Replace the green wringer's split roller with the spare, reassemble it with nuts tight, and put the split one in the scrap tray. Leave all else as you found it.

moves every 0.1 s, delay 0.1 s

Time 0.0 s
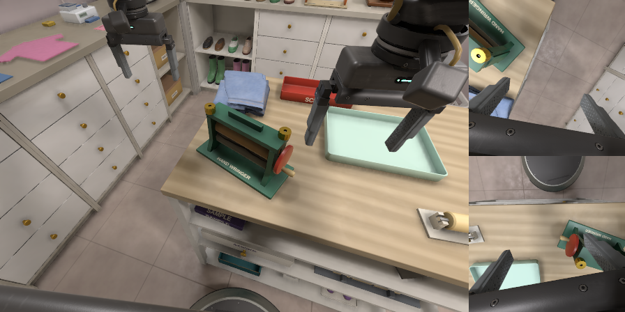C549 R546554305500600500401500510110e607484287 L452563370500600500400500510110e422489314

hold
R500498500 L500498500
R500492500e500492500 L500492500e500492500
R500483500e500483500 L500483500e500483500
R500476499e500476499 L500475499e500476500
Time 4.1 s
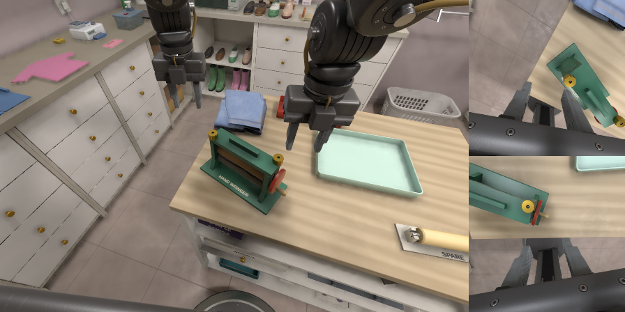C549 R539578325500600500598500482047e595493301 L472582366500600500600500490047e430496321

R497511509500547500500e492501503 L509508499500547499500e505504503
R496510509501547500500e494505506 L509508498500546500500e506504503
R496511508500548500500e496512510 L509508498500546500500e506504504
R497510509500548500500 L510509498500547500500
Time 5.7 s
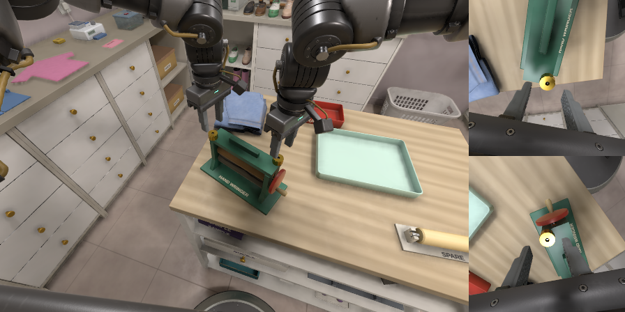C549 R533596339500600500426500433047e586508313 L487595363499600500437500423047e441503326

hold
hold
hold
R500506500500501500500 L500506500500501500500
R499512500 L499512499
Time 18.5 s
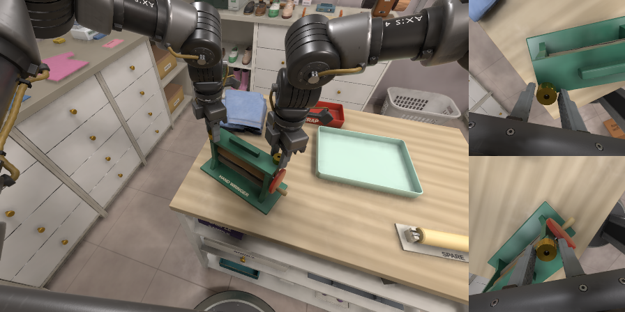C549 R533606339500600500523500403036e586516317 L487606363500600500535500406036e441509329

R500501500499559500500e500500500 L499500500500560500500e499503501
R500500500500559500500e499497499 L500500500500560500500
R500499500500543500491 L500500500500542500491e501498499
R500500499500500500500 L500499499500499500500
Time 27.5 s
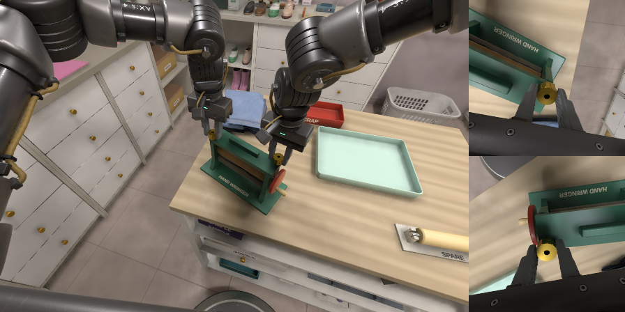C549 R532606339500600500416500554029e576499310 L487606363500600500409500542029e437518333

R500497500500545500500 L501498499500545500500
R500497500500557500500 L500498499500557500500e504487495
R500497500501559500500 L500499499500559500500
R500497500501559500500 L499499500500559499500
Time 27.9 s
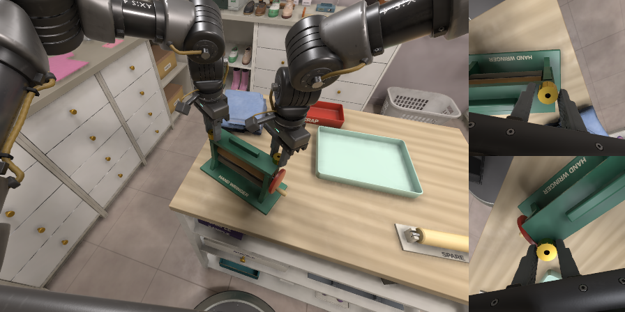C549 R532606339500600500463500593033e578502311 L487605363500600500451500587036e438515332

R500500499500560500500e506508504 L500500500500560500500e505487495
R500501499499559500500 L500501500500560500500
R501501500499560500500 L500500500500560500500
R501501499500560500500 L500500500500559500500e502495497
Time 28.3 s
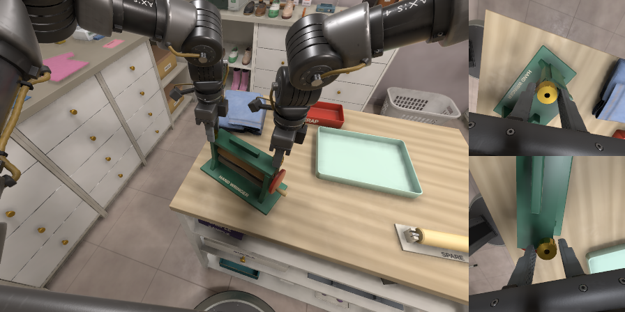C549 R532606339500600500543500590036e581505313 L487606363500600500532500595036e440511330

R500500500500560500500 L500500500500559500500e500501500
R499500499500559500500 L500500500500559500500
R500500500500560499500 L499500500500560500500e499500500
R500501500500559499500 L500500500500559500500
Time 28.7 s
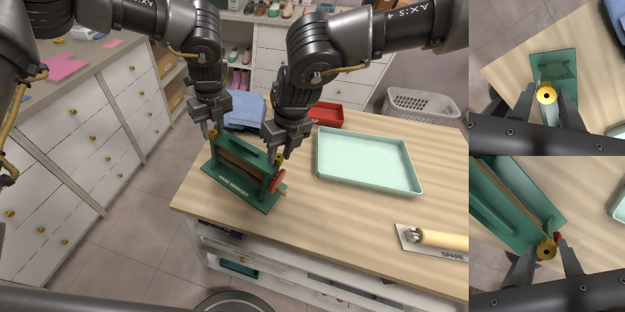C549 R532605339499600500596500528036e584510315 L487605363500600500591500541036e441509329

R500500500500559500500e503508503 L500500500500560500500e499502501
R500500500500560500500 L500499500500560500500e498502501
R500500500500559500500 L500500499500559500500
R500501500500560500500 L500500500500559500500e499501500
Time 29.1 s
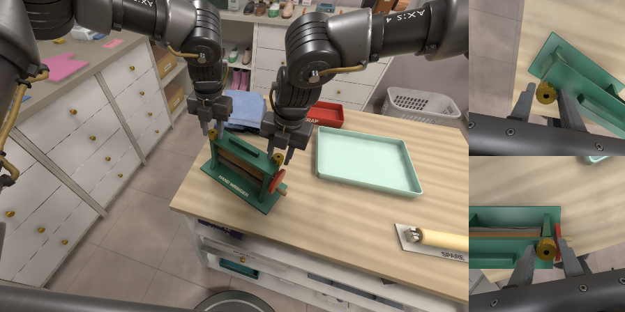C549 R532606339500600500585500448036e585514316 L487606363500600500592500460036e440510329

R500500499500559500500e500500500 L500500500500559500500
R500500500500559500500e498497499 L500500500500559500500e499501501
R500499500500559500500 L500499500500560500500e500500500
R500501499500559500500e500500500 L500500499500560500500e499502501
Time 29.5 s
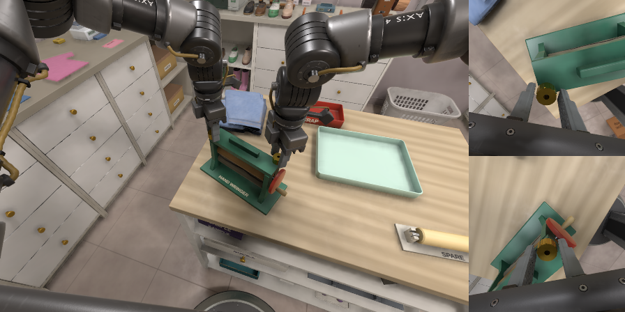C549 R532606339500600500519500402036e586515317 L487606363500600500532500405036e441509329

R500500500500560500500e499498500 L500501500500560500500e500501500
R500500500500560500500 L500500500500560500500e500500500
R500500500500552500491e499499500 L499500500500551500491e499503501
R500500500500514500500e496490497 L500499500500513500500
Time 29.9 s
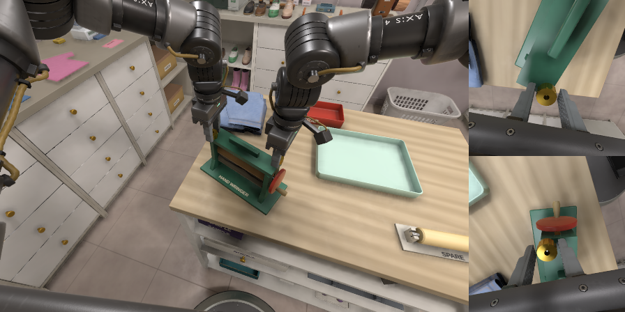C549 R533606339500600500440500420036e586516317 L487606363500600500452500413036e440509329

R500499500500470500500 L500500500500471500500
R500499500500446500496 L500500500500446500500
R500499500500440500500e495489496 L500500500500440500500
R500499500500440500500 L500500500500440500500
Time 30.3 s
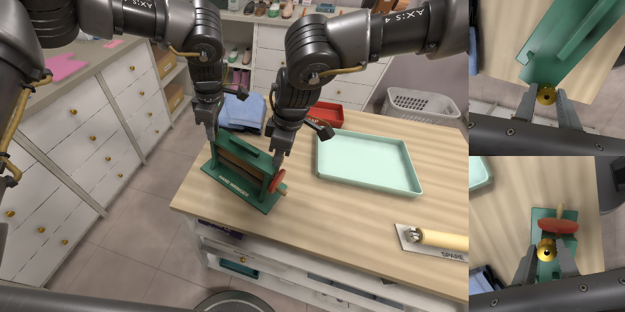C549 R532606339500600500474500403029e585513316 L487606363500600500488500401029e439513331

R500499500500440500500 L500500499500440500497
R500499500500441500500e494488495 L500500499500441500500e496508503
R500499500500441500500 L500500499500441500500e497504501
R500498500500440500500 L500499499500441500500e499500500
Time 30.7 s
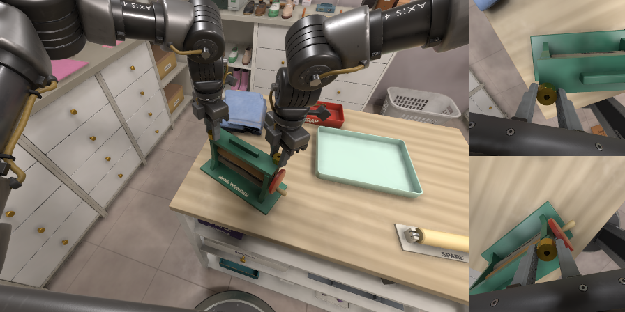C549 R532606339500600500563500422029e582507314 L487606364500600500573500432029e437517332

R500498500500440500500 L500499499500441500500e499500500
R500498500500440500500 L500499499500441500500e499498499
R500498500500441500500 L500499498500440500500e500500500
R500498500501441500500 L501499498500441500500e500498499
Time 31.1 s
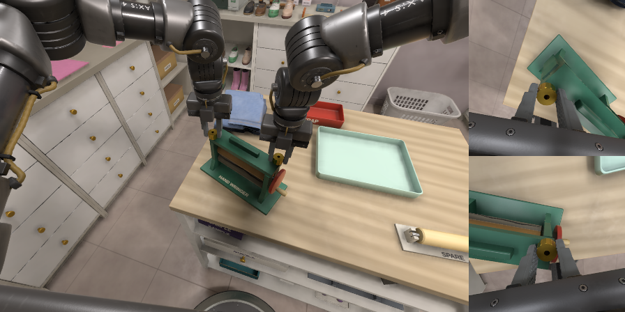C549 R532606339500600500600500495029e579503312 L487606364500600500600500508029e437517332

R500498500501440500500 L501499498500440500500e500500500
R501498500500440500500e500498499 L501499499500441500500e501499499
R501498500500441500500 L501499499500441500500e500500500
R501497500500441500500e504502501 L501498499500440500500e500499499
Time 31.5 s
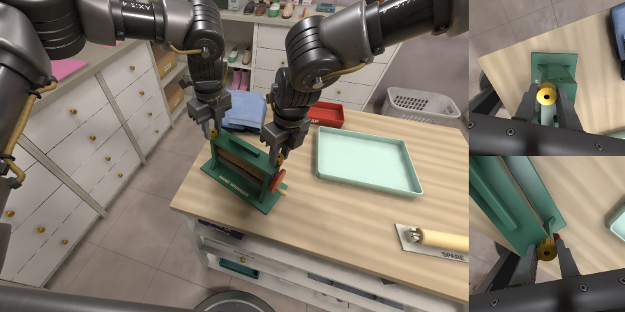C549 R533606339500600500578500563029e577501311 L487605363500600500569500572029e437517332

R500497500500441500500 L501498499500440500500e499500500
R500497500500440501500e500497498 L501498499500440500500e500498499
R501497500500440501500e501498499 L501498499500441500500e500499500
R501497500500441500500 L501498499500441500500e500498499
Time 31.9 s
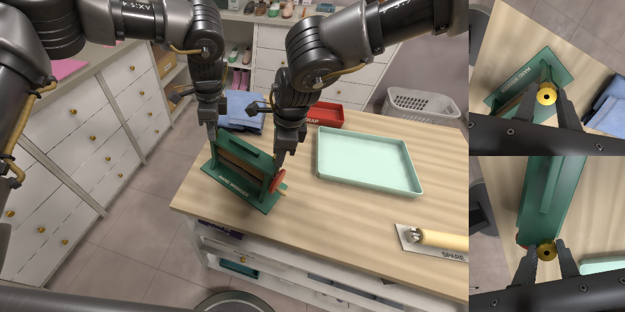C549 R532606339500600500506500600029e577501311 L487605363500600500492500600029e437517332

R501497500500441500500e502500500 L501498500501441500500e499499500
R501497500500440500500 L501498500501440500500e500498499
R501497500500445500500 L501498500500445500500e500500500
R501497500500464500500 L501498500500464500500
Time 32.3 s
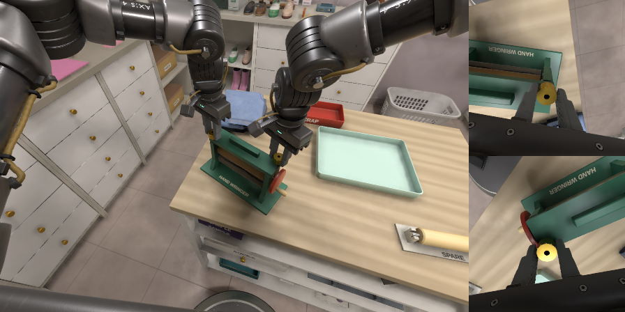C549 R532606339500600500430500572029e577501311 L487605363500600500421500562029e437517332

R501497500500485500500
L501498500501497500500
hold
hold
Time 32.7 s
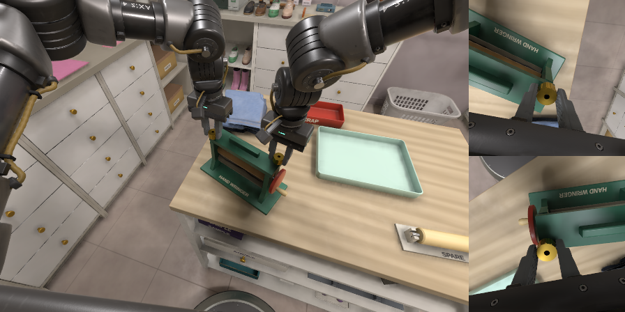C549 R533606339500600500416500554029e576499310 L487605363500600500409500542029e437518332

hold
R501500499500500500500 L501499499500500500500
hold
hold
hold
L501500500500500500500
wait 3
R501498500500524500510 L501499500500525500507
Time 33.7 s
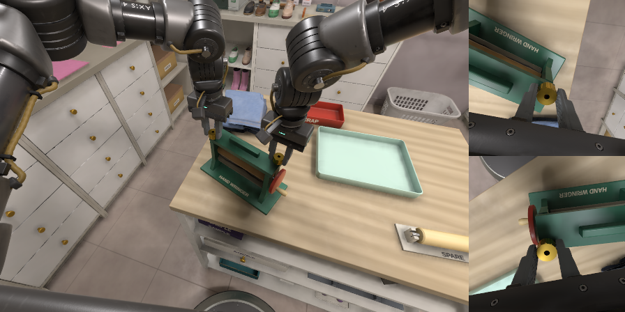C549 R533606339500600500416500554029e576499310 L487605363500600500409500542029e437518333

R501497500500547500507 L501498500500548500500
R501497500500559500500 L501498500500560500500e504486495
R501497500500559500500 L500499499500559500500
R499500499500559500500 L499500499500559500500
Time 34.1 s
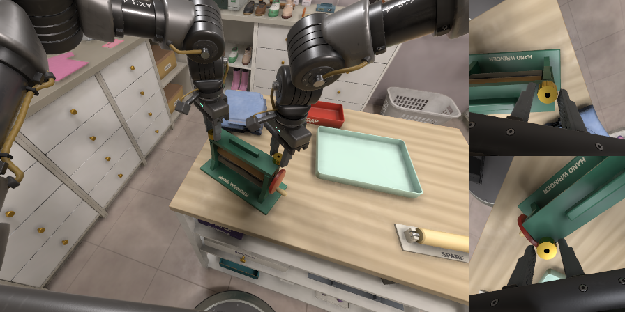C549 R533605339500600500463500593036e579502311 L487605363500600500451500587036e438515331

R499501500500559500500e505509504 L499500500500559500500e506488494
R499501500500559499500 L500500501500559500500
R500500500500560499500 L500500500500560500500e504492496
R500500499500560500500 L500500499500560500500
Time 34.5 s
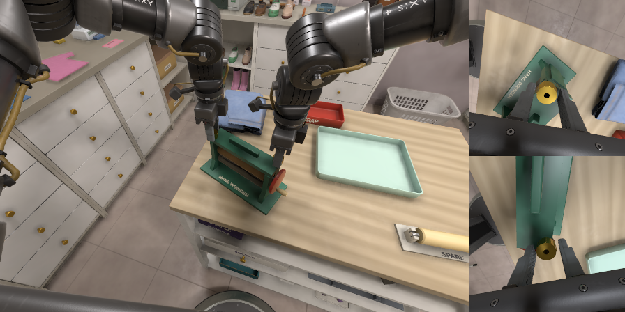C549 R532605339500600500543500590036e581505313 L487605363500600500531500595036e440510329

R500500500500560500500 L500500500500559500500e500500500
R500501500500560500500 L500500500500560500500
R500500500500560500500 L500500500500560500500e498502501
R500500500500559500500 L500499500500560500500e498502501
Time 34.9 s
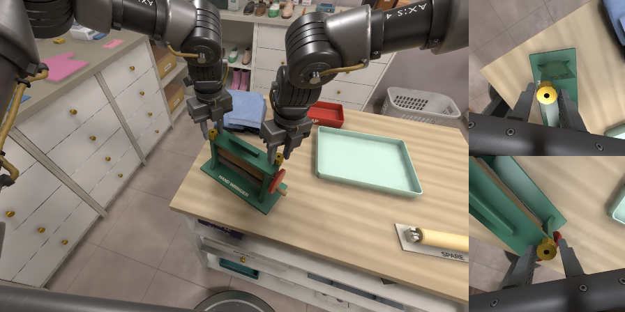C549 R532605339500600500596500528036e584510315 L487605363500600500591500541036e441509329

R500500500500560500500 L500500500500559500500
R500500499500559500500e502508503 L500500500500559500500e500501500
R500500499500559500500 L500500500500559500500
R500500500500559499500e501505502 L500501500500559500500e499501501
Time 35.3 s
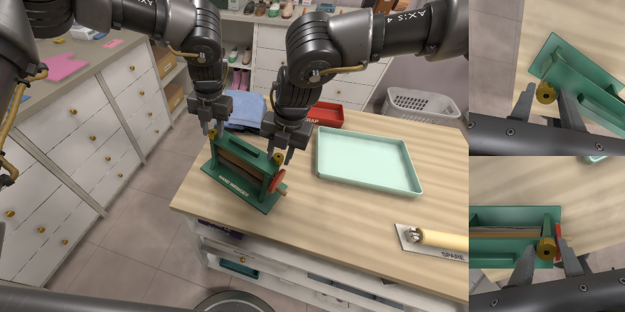C549 R532605339500600500585500448036e586514316 L487605363500600500591500460036e440509329

R500501500500560500500e498499500 L500500500500560500500e500500500
R500500500500559500500 L500500499500559500500e499502501
R500500500500559500500e500502501 L500500500500559500500e499501500
R500500500500559500500e499499500 L500500500500559500500e500500500
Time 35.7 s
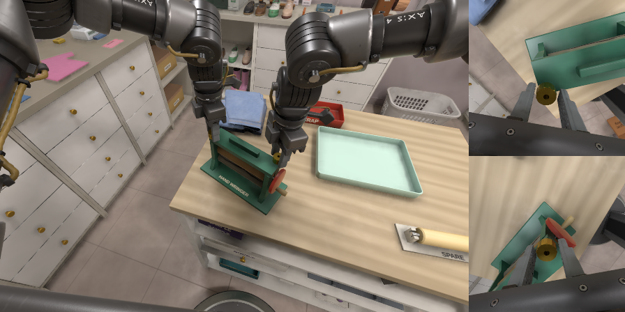C549 R533605339500600500519500402036e586515317 L487605363500600500532500405036e441509329

R500500500500560500500 L500500500500560500500e500501501
R500500500500560500500e499502501 L500500500500560500500
R500500499500552500491e499497499 L500500500500551500491e500502501
R500500499500512500500 L500500500500513500500
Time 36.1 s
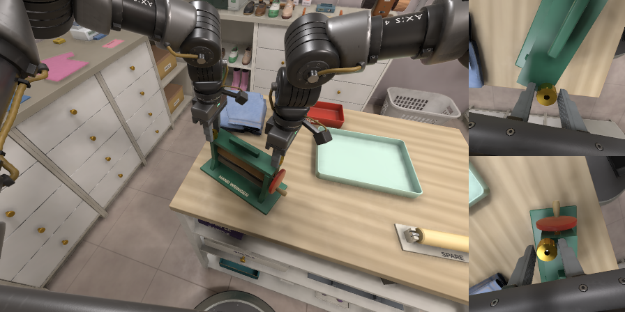C549 R532606339500600500440500420036e586516317 L487606363500600500451500413036e441509329

R500499500500470500500e496489496 L500500499500471500500
R499500500500446500500 L499499500500446500500
R500499500500441500497 L500499500500441500496
R500499500500441500500e495489496 L500499500500440500500
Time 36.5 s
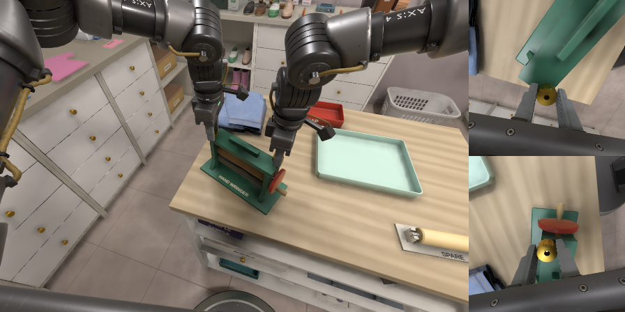C549 R533606339500600500475500403029e584512316 L487606363500600500488500401029e439512330

R499499500500440500500 L500499499500440500500
R499499500500440500500 L500499499500440500500
R499499499500440500500e494489495 L500499499500440500500e498504501
R500498499500441500500 L500499499500441500500e499500500
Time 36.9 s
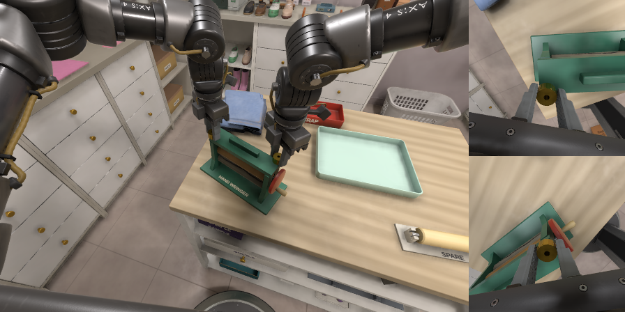C549 R532606339500600500555500416029e583508314 L487606363500600500566500425029e437518332

R500498499500440500500 L500499498500441500500e500497499
R500498499500441500500 L500498498500441500500e499499500
R500498499500440500500 L500498498500440500500e500498499
R500498499500441500500 L501498498500441500500e499501500
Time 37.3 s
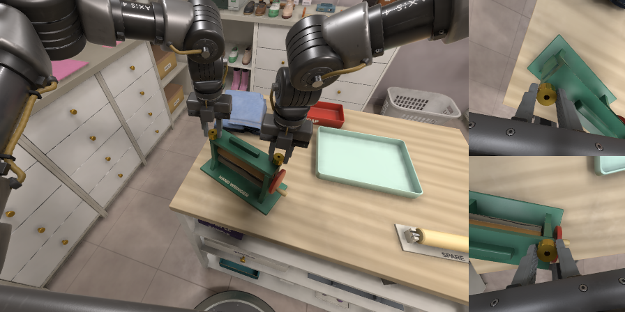C549 R532606339500600500599500485029e580504312 L487606363500600500600500498029e437518332

R500498499500441500500 L501498498500441500500e500499499
R501498499500441500500e498496498 L501498498500441500500e500499500
R501498499500441500500 L501498498500441500500e501497499
R501497499500441500500e502500500 L501498498500441500500e500499500
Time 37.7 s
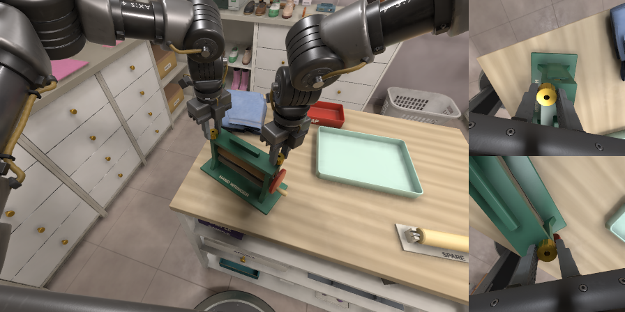C549 R533606339500600500578500563029e578501311 L487605363500600500569500573029e437517332

R501497499500441500500 L502497499500441500500e500498499
R501497499500441500500e502499499 L502497499500441500500e500500500
R501497499500440500500e503501500 L502497499501440500500e500499500
R502497499500441500500 L502497499500441500500e500499500
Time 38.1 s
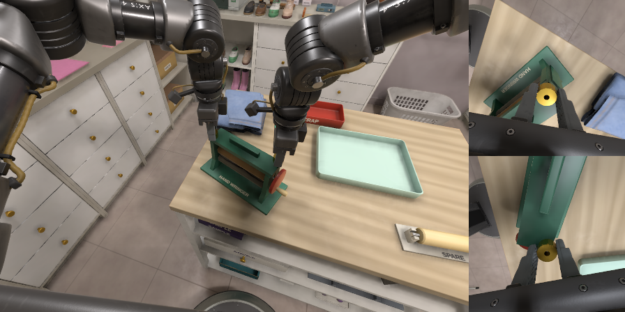C549 R532605339500600500495500600029e578501311 L487605363500600500482500598029e437517332

R502497500500441501500e501497499 L502497500500441500500e500497499
R502497500500441500500e500498499 L502497500501441500500e499499500
R501497500500444500500 L502497500501444500500e500498499
R501497500500464500500 L501497500501464500500
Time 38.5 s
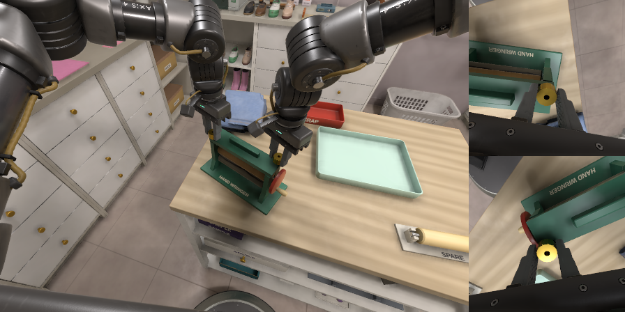C549 R532606339500600499424500565029e577500311 L487606363500600499416500555029e437517332

R501497500500485500500 L501497500501485500500
hold
hold
R501500499500500500500 L501499499500500500500
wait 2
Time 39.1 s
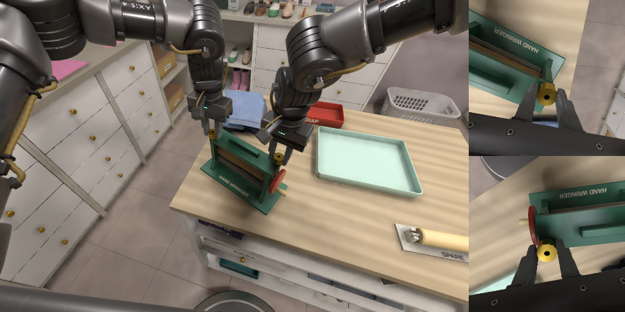C549 R532606339500600499416500554029e577500310 L487606363500600500410500543029e437518332

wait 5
R501500500500504500507 L501499500500504500510
R501498500501524500500 L501498500500523500507
R501497501501545500500 L501498500500545500500
R501498500500557500500 L500498500500557500500e504487495
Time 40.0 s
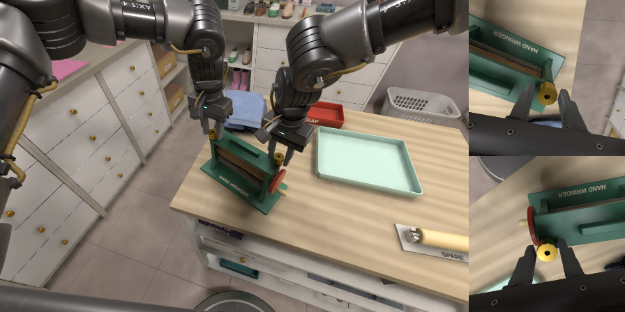C549 R533605339500600500423500564036e578500311 L487605363500600500415500553039e437517332

R500500500500559500500 L500499500500559500500
R499500500500560500500 L500500500500560500500
R499500500500560500500e505509504 L500500500500560500500e505487494
R500500500500559500500 L500500500500559500500
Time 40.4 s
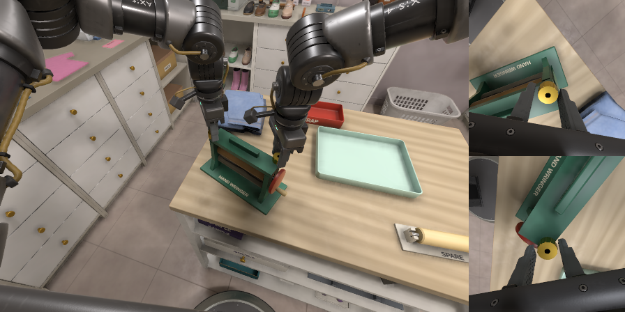C549 R532605339500600500494500600036e581504313 L487605363500600500481500598036e439512331

R500500500500559500500 L500499500500559500500e503493497
R500500500500559500500 L500500500500558500500
R500500500500560500500 L499500500500559500500e499500500
R500501500500559500500 L500500500500559500500e498502501
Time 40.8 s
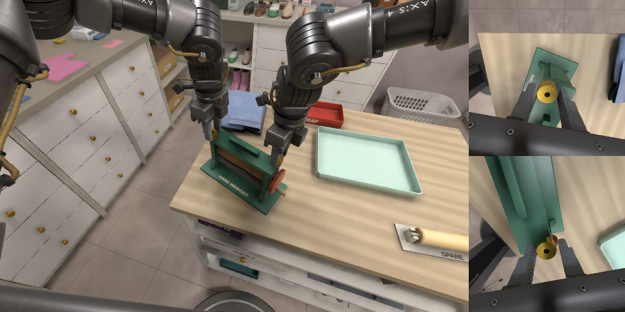C549 R532605340500600500570500572036e583508314 L487605363500600500559500581036e441509329

R500500500500559500500 L500500500500559500500
R500500500500559500500 L500500500500559500500e500499500
R500500499500559500500 L500500500500560500500
R500500499500559500500e502508503 L500500500499559500500e499502501
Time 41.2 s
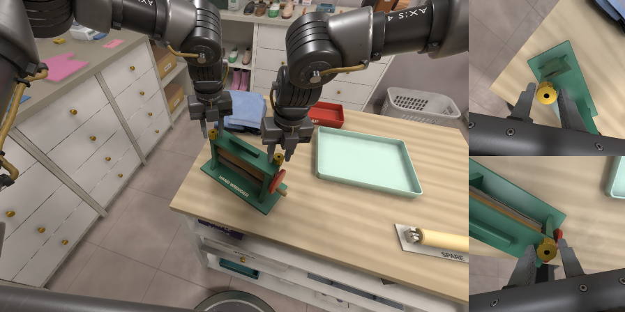C549 R533605339500600500600500497036e585513316 L487605363500600500599500510036e441509329

R500500500500559500500 L500500500500559500500e499501500
R500501500499560500500e499499500 L500501500500560500500e498503501
R500501500499559500500 L500500500500559500500
R500499500500559500500e500501501 L500500500500559500500e500499499
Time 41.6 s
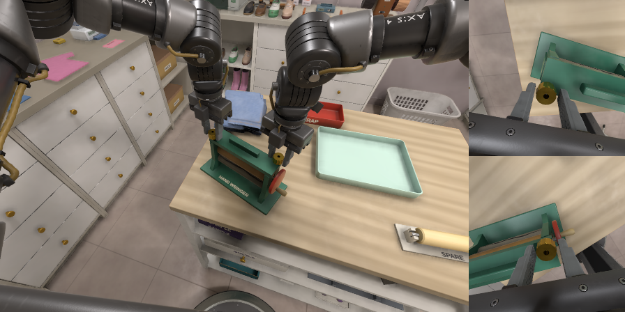C549 R532606339500600500557500418036e586515317 L487606363500600500567500426036e441509329

R500500499500560500500e499498499 L500500499500560500500e499501500
R500500500500560500500 L500500499500560500500e499502501
R500500500500560500500 L499500500500560500500e499501501
R500500500500559500500e499499500 L499500500500559500500e500500500
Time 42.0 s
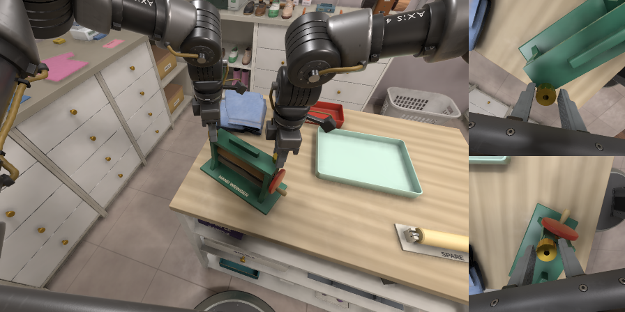C549 R532605339500600500488500401036e586515317 L487606363500600500501500400036e440509329

R500500500500551500491 L500500500500551500491e499503501
R500500500500513500500e497494498 L500500500500513500500
R500500499500471500500 L500499500500470500500
R500499500500446500500 L500499500500446500500
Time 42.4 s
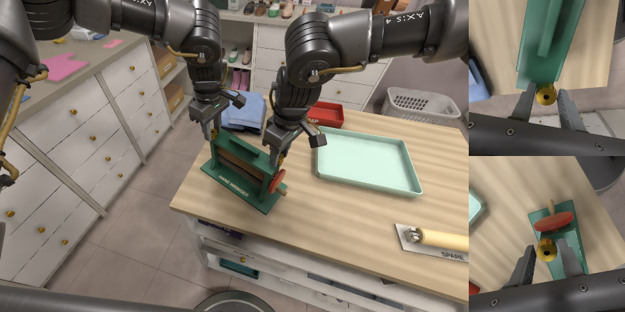C549 R532606339500600500439500421029e585514316 L487606363500600500450500414029e439511330

R500499500500440500497e495489496 L500499500500440500500
R500499500500441500500 L500499500500441500496
R500499500500440500500 L500499499500441500500
R500499500500440500500 L500500500500440500500
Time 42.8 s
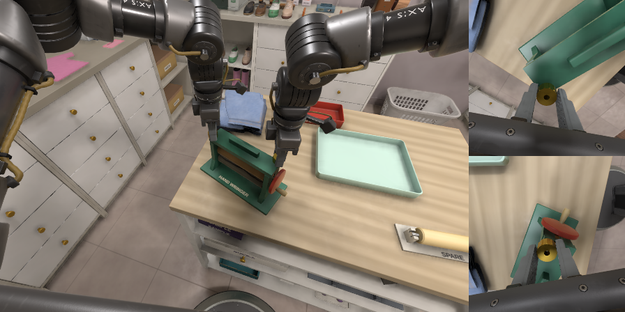C549 R532606339500600500505500400029e584511315 L487605363500600500519500402029e438515332

R500498499500440500500e493487495 L500500499500440500500e499503501
R500498499500440500500 L500499499500440500500e500500500
R500498499500441500500 L500498499500442500500e501497499
R500499500500441500500 L500499499500442500500e500500500
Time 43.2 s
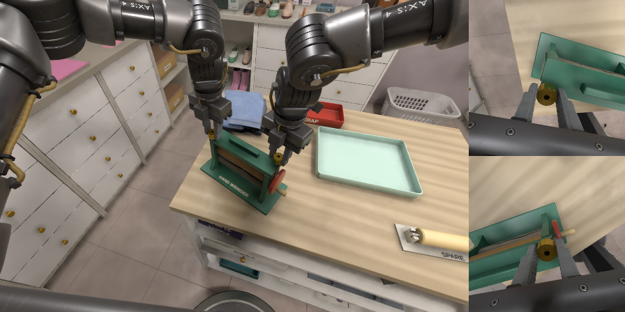C549 R533606339500600500578500438029e582506313 L487605363500600500586500449029e437517332

R500499500500440500500 L500499499500441500500e501498499
R500499499500441500500 L500500499500441500500e500500500
R500499499500441500500 L501499499500441500500e501499500
R500499499500441500500 L501499499500440500500e500500500
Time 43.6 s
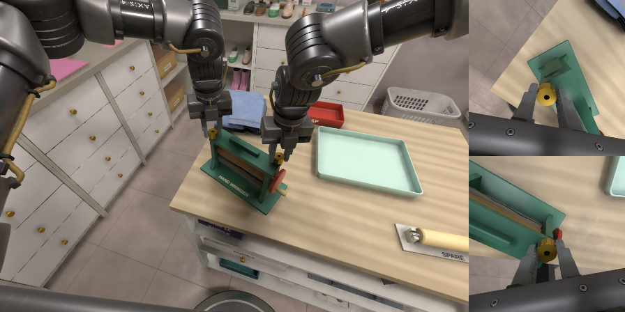C549 R532605339500600500599500516029e579502311 L487605363500600500596500528029e437517332

R501499500500441501500e501498499 L501499499500440500500e501499499
R501499500500441501500 L501499499500441500500e500500500
R501499500500440500500e504503501 L501499499500440500500e500498499
R500499499500440500500 L501499499500440500500e499501500
